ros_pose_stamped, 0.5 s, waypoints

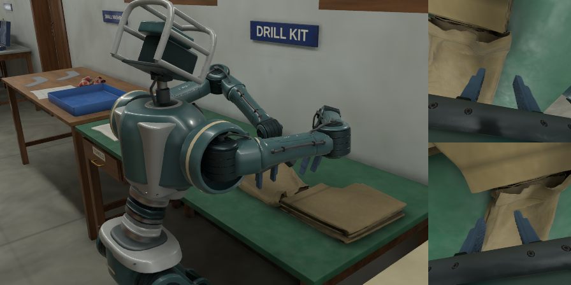R 538 -70 890, -15 25 -96, -99 -4 14, 50. L 362 -47 892, 17 25 -95, -98 5 -17, 50. Base. Camera -523 -1006 1519, 54 76 -35, 81 -59 -4
right_pose: {position: {x: 0.5384, y: -0.0695, z: 0.8903}, orientation: {x: -0.706, y: 0.693, z: 0.141, w: 0.038}}
right_gripper: {position: 0.0499}
left_pose: {position: {x: 0.3618, y: -0.0471, z: 0.8923}, orientation: {x: -0.687, y: 0.709, z: 0.031, w: 0.153}}
left_gripper: {position: 0.0495}
base: {forward: 0.0000, left: 0.0000, turn_left: 0.000}

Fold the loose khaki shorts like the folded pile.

right_pose: {position: {x: 0.5345, y: -0.0766, z: 0.8376}, orientation: {x: -0.708, y: 0.693, z: 0.137, w: 0.013}}
right_gripper: {position: 0.0444}
left_pose: {position: {x: 0.3671, y: -0.0792, z: 0.8407}, orientation: {x: -0.691, y: 0.710, z: 0.012, w: 0.135}}
left_gripper: {position: 0.0445}
base: {forward: 0.0000, left: -0.0002, turn_left: 0.000}
